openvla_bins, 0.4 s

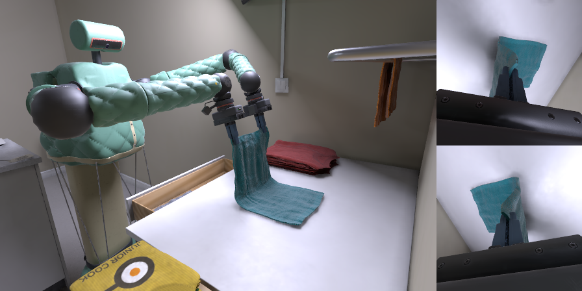R 61 -15 888, 27 96 8, -72 15 67, 3. L 190 -66 1035, 28 96 8, 72 -15 -68, 3. Base. Camera 1285, -4 -96 -29

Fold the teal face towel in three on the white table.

101 158 162 144 122 145 0 101 158 162 144 122 147 0 128 128 128
